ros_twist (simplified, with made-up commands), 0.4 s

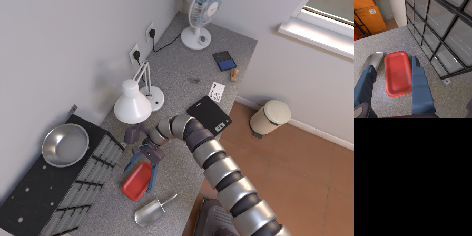R 217 719 1025, -65 40 -65, 44 89 12, 115. Camera 176 525 1874, 38 7 -92, 30 -95 5

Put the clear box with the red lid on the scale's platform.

twist: {linear: {x: -0.062, y: 0.012, z: -0.069}, angular: {x: 0.00, y: 0.00, z: 0.00}}
gripper: {position: 0.115}
